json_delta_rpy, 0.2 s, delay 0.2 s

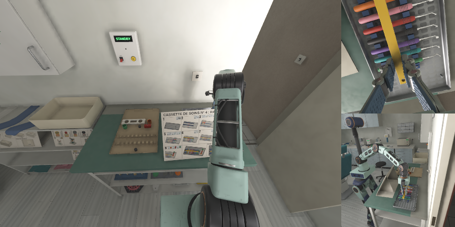R 638 -228 74, 0 0 -100, 100 0 0, 17. Base. Camera 3 132 681, 72 -3 -69, -4 -100 0

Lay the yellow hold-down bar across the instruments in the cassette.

{"arm": {"position": {"x": 0.6, "y": 0.5, "z": -3.9}, "grip": 0.07}}
